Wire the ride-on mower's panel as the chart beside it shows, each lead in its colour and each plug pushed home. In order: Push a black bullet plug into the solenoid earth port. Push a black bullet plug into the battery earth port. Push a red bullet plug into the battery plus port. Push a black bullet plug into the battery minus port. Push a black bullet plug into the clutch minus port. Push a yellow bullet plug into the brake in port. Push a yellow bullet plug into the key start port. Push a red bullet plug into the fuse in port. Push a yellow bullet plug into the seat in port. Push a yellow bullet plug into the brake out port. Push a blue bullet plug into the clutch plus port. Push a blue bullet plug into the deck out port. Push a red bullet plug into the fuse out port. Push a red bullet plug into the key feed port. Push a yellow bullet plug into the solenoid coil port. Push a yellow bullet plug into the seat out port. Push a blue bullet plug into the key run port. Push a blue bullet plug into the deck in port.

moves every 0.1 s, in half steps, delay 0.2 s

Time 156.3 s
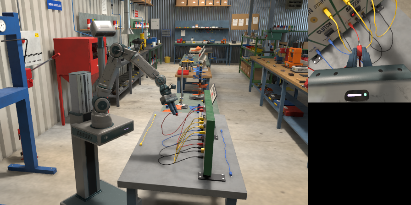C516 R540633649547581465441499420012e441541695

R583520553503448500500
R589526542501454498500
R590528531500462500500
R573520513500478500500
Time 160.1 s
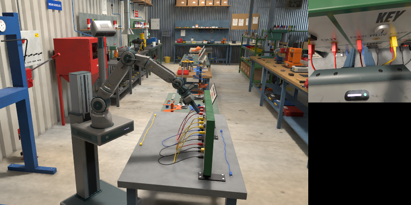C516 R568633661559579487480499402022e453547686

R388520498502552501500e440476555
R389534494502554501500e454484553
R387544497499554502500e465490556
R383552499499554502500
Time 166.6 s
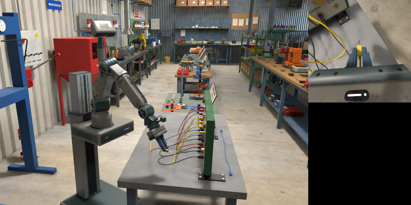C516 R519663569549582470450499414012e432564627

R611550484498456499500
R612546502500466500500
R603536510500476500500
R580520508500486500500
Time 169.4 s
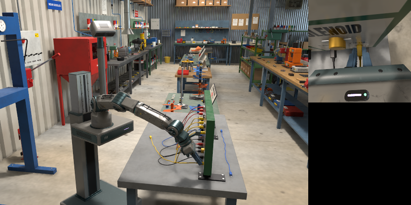C516 R561675563559580490485499401012e454605612

hold
R499500502
R499500502
hold
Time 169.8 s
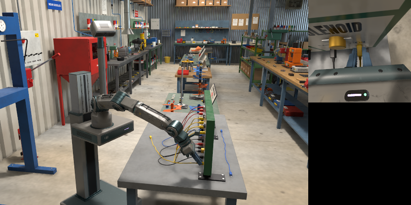C516 R561675563560579489484499401012e453604611

hold
hold
R499500502500500500510
hold
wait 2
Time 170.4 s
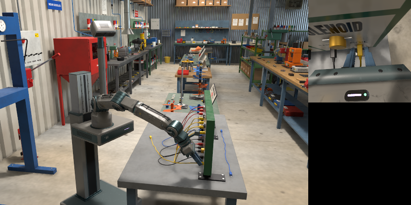C516 R561675563560579489484499401022e453604611

R497496500
R480482503
R461462508500498500500
R442432516500494500500
R438410526500488500500
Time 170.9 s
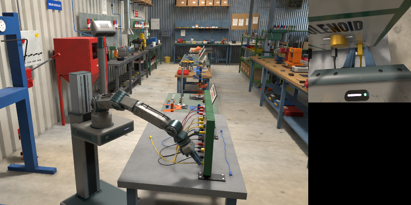C516 R557671564560579489484499401022e448599611

R443396539502480501500e425434503
R451392551502472501500e431444505
R457394560500466503500e440452507
R460400573500460503500
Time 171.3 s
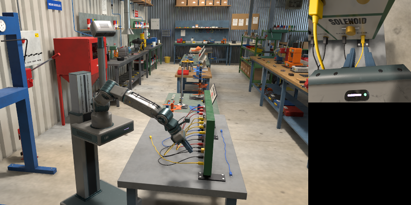C516 R546653570561579496495499400022e433584612

R460414585502454501500
R459430597502450501500
R456452607502448501500
R454474613502446501500
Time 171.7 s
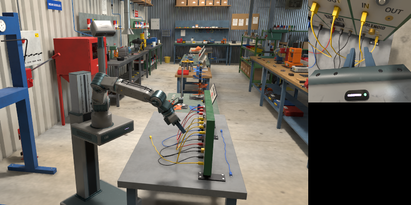C516 R537634586558580513524499403022e422576614

R450500615499446502500
R449518617499448502500
R450532615502450501500e473514489
R450542612502452501500e479522484
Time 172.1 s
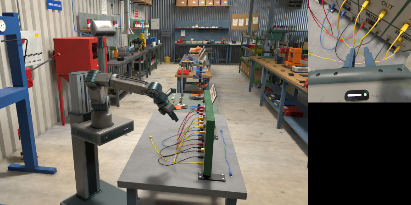C516 R527630610548581533559498419022e414573614

R450552608502454501500
R450554608502454501500
R452558606499454502500
R453560605499456502500
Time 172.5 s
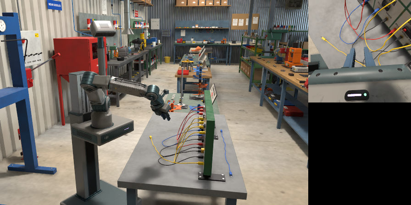C516 R515641637532581549585499447022e411577611

R453560605500456500500
R453558605500454500500
R456558605499454502500
R457560606499454502500e556530490
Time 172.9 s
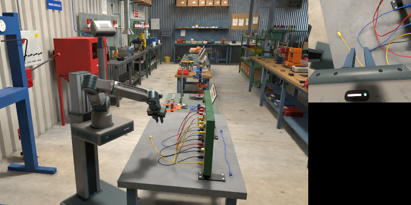C516 R506653656516582555596499473022e415581609

R459562604500452500500
R462564599500452500500
R470572585500458500500
R479576564500468500500
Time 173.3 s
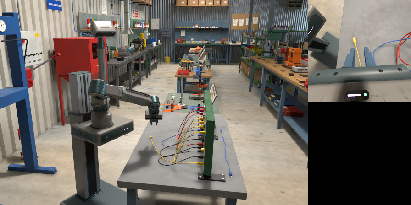C516 R496668682493582556599499513022e429588608

R488566536500482500500
R495550514
R498528503500498500500
R500508500
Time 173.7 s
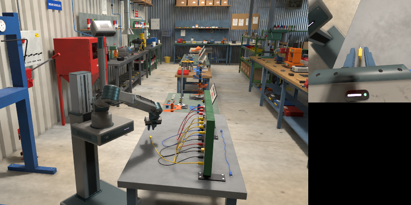C516 R493681691484582555596499528022e441595609

hold
hold
R501512498500512500500
R501528498500520500500
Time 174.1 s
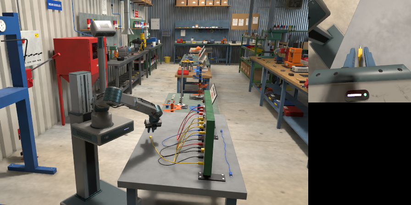C516 R493683691484582555596499529022e442596609

R498540499500518500500
R498544499500512500500
R500536500
R500524500
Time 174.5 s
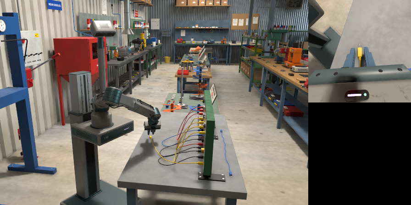C516 R493689691490582556598499518022e442598608

R501512498
hold
hold
R500500500500500500478
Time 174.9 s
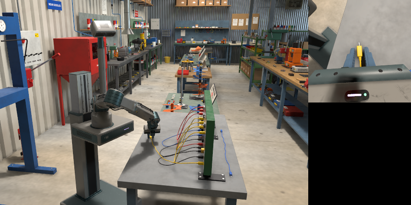C516 R493694691491582556599499517022e443599608

hold
hold
hold
hold
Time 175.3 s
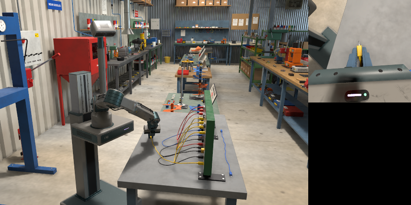C516 R493694691491582556599499517012e443599608

hold
R500474497
R502444494500504500500
R508418476500514500500e447458497
R515406456500524500500
R524406435500532500500
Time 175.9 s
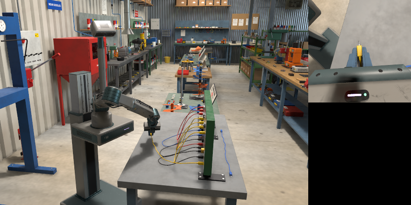C516 R494684688494582556599499512012e437593608

R532412421500540500500
R538422411502544501500
R538428403503544500500
R539432402501544498500
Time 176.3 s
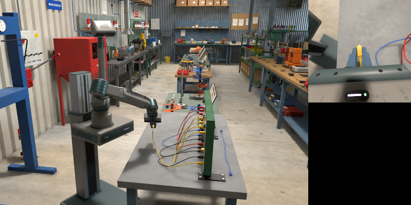C516 R500665672509582556599499484012e420583609

R542434401500544500500
R542438401500544500500
R543442400500542500500
R545444398500542500500e488482513
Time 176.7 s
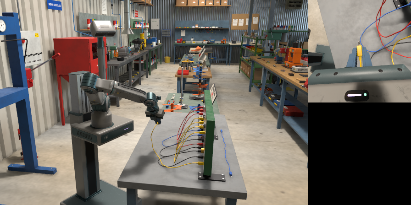C516 R509651651527582550589499453012e410576612

R544446395500542500500
R544452395500542500500
R545456394498544499500
R548464391498544499500
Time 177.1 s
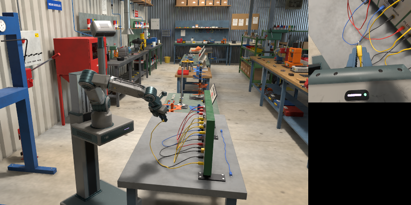C516 R518639629541582540570500429012e409572615

R545470388500544500500
R546480387500546500500
R547488385498548499500
R549498386497548500500e548510499
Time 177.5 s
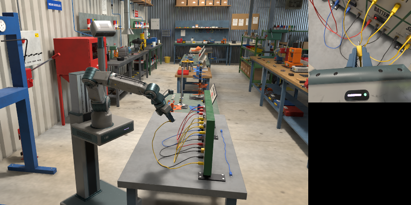C516 R529632602553582522539500408012e415571616

R552508386497548500500
R552522389498550499500
R555528394498548499500
R557532408500542500500
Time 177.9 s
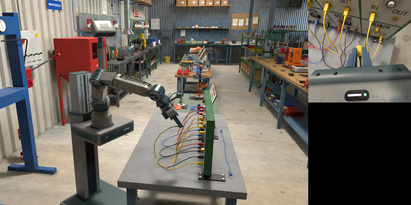C516 R540634578558582502504499400012e427574616

R560532428499532502500
R555522457497520500500
R545510481
R525504494
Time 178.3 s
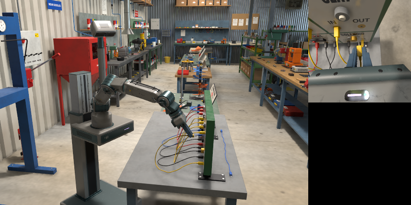C516 R552639565557582490485499401012e443583616

hold
R502500501500500500500
hold
hold
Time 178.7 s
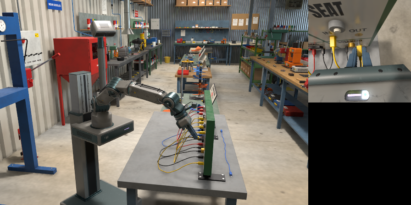C516 R554639564557582490484499401012e446585616

hold
R508502499499500494500
R515502496499500492500
R518502496
R518500496
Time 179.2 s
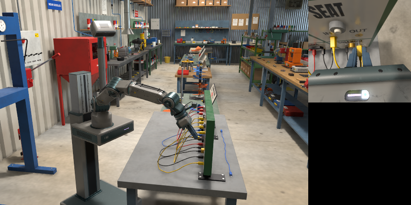C516 R555639564559580490484499401012e446586616

R518500496
R517500498
R521500499
R522502497
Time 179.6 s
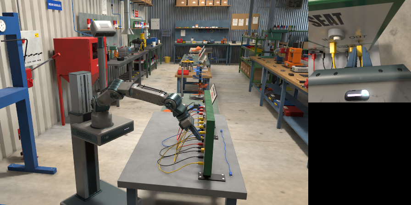C516 R559639563560580490484499401012e450589616

R521502499
R522502497
R524502498
R516502499
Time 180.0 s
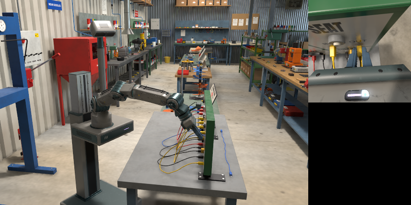C516 R561639563559580490484499401012e454591617

R507502500
R499502502
R498502503
R498502503
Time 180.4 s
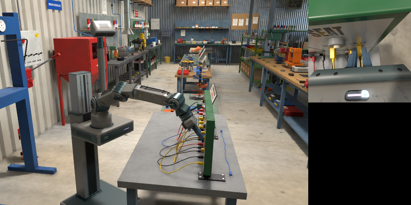C516 R561639563559580489484499401012e453590617

R498502503
hold
R500500500500500500500
hold
hold
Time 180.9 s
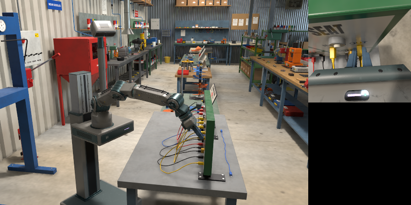C516 R561639563560579489484498401012e452590617

hold
R499500502500500500510
hold
hold
hold
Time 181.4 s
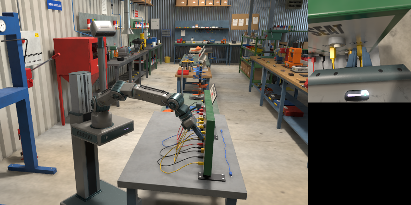C516 R561639563560579489483498401022e452590617

R500498500
R485486504
R465472506502498501500
R436452509
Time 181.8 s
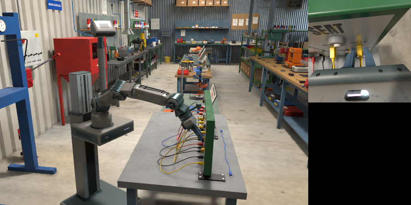C516 R560638563560579489484498401022e451588617

R414440510500502500500
R396440511500504500500
R386446511502504501500
R383456509502506501500
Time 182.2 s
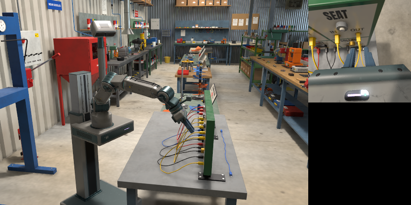C516 R540626565560579488482499402022e434573619

R382462510502506501500
R379466511500506503500e403448539
R377468507500506503500
R377470507502506501500
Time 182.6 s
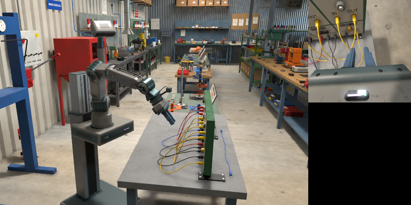C516 R518618567558580485478498403022e413560626

R376470508502508501500
R374470507502508501500
R375470506502506501500
R377470507502506501500
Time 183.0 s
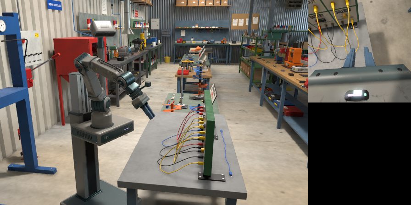C516 R491612569557580482472498404022e395551639

R377468507502506501500e436482562
R377468507502506501500e440486560
R377468507502506501500e446490562
R377468507502508501500e451494561
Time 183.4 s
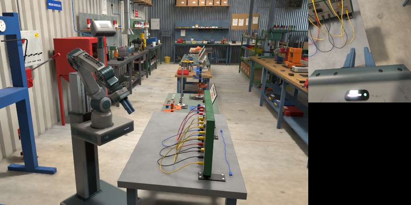C516 R465606570555581480467499406022e381547652

R377468507500508503500e454498558
R375468506502506501500e454500553
R375470506500506500500e455504549
R375470506500506500500
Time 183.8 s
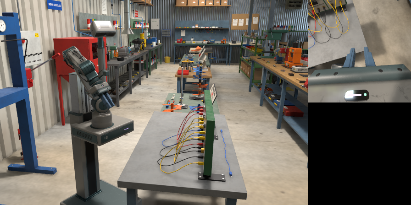C516 R439600572553582477462499408022e371546665

R376470508500506500500
R382472506500504500500
R392474506500504500500
R414478505
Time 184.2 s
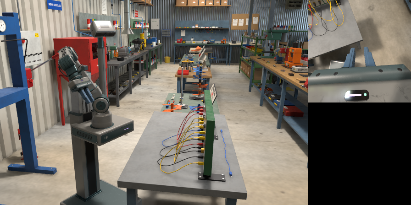C516 R413594574552582475458499409022e362548674

R436482504
R464490501
R486498499
hold
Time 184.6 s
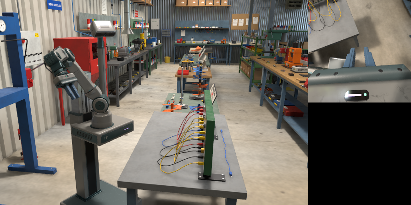C516 R399590575552582474457499410022e357550677

hold
hold
B500500503
B501500509
B501500518
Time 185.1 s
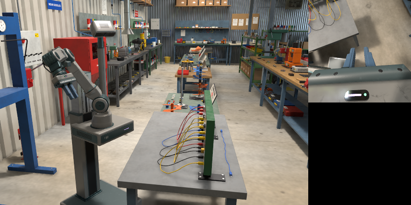C516 R398590575551582474457499410022e357550677

B501500527
R502500501 B502500534
B502500541
R503500500 B503500547
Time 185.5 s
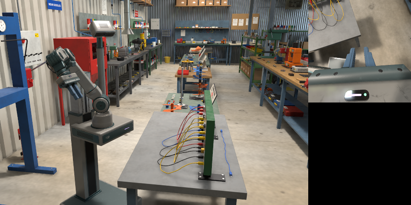C516 R408590575553582478463499407022e360550674

B503500554
R503500500 B503500559
B503500565
B503500570
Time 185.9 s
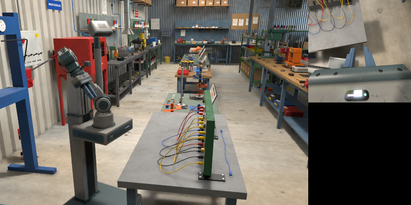C516 R432590579556582488481499402022e365550668

B504500574
B504500578
B504500581
B504500584
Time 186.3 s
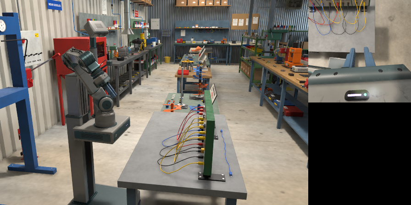C516 R459590589557582501503499400022e374550661

B504500585
B504500586
R500498500500498500500 B504500586
B505500585
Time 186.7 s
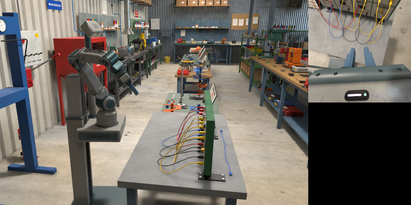C516 R483590604556582513524499403022e386550656

R502500501 B505500584
B504500582
R499500502 B504500579
B504500575
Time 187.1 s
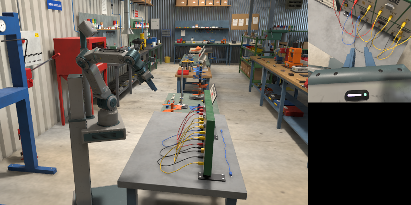C516 R508590631550582528551499414022e399550654

B504500570
B503500566
B503500560
B503500554
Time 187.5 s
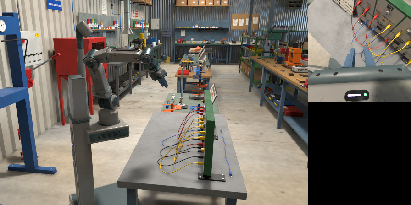C516 R519590652544582537566499425022e409550655

B502500547
R500500497 B502500540
R500500497500502500500 B502500532
B502500525
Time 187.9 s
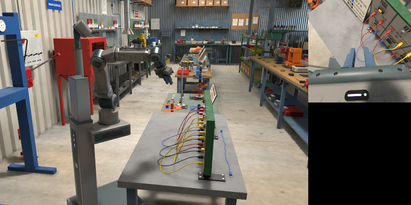C516 R525590670538582543576499435022e417550657

R500500500 B501500518
B500500510
hold
B497500502
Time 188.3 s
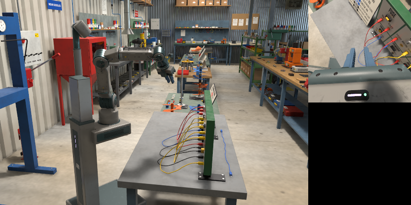C516 R527590677536582545579499439022e419550658

B493500506
B488500511
B484500516
B480500520
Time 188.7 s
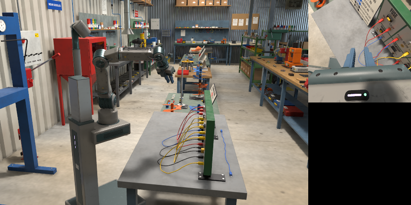C516 R525590677535582546580499440022e418550657

B476500524
B472500527
B469499532
B465499536
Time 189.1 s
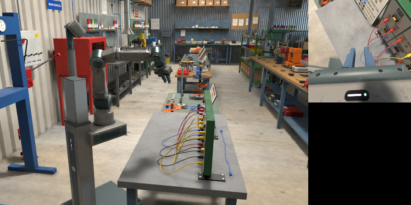C516 R520590678532582548584499445022e413550651

B461499539
B457499540
B454498545
R499500502 B451498549
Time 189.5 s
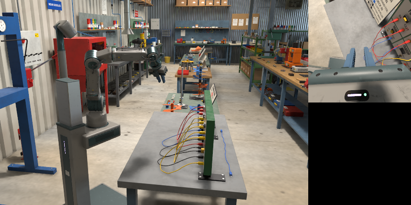C516 R508590680526582551590499457022e407550641

B448498552
B445497554
B442497558
B439497559
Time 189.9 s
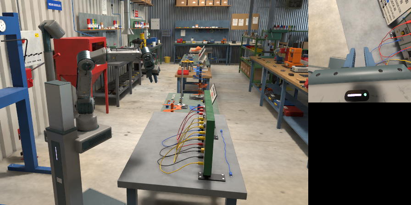C516 R496590681518582554595499469022e400550627

B436497561
B434496565
B433496567
B431495568
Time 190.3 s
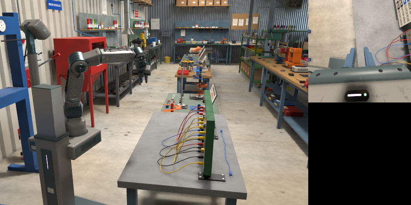C516 R479590678508582557599499487022e395550608

B429495569
R500498500 B427495571
B426495570
B425495573
